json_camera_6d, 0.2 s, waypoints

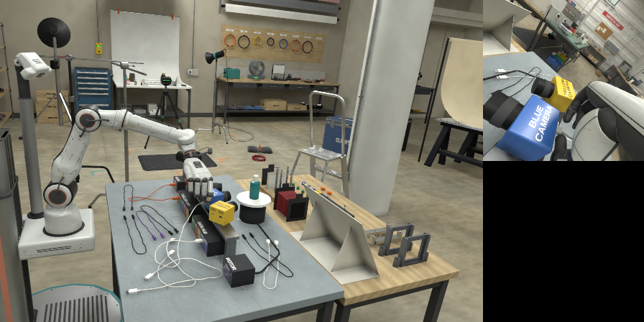R -169 179 1570, -4 98 18, 52 17 -84, 14, tips 24 41 155, 24 92 157, 9 62 105, -14 57 93, -31 56 84. Base. Camera 836, 8 -95 -31
{"arm": {"position": [-0.169, 0.179, 1.570], "rotation": [0.856, -0.063, 0.512, 0.515, 0.172, -0.840], "gripper": 0.014, "thumb": [0.024, 0.041, 0.155], "index": [0.024, 0.092, 0.157], "middle": [0.009, 0.062, 0.105], "ring": [-0.014, 0.057, 0.093], "little": [-0.031, 0.056, 0.084]}, "base": [0.000, 0.000, 0.000]}

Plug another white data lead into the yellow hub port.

{"arm": {"position": [-0.181, 0.160, 1.552], "rotation": [0.856, -0.063, 0.513, 0.516, 0.172, -0.839], "gripper": 0.014, "thumb": [0.024, 0.041, 0.155], "index": [0.024, 0.092, 0.157], "middle": [0.008, 0.061, 0.105], "ring": [-0.014, 0.057, 0.093], "little": [-0.030, 0.055, 0.085]}, "base": [0.000, 0.000, 0.000]}
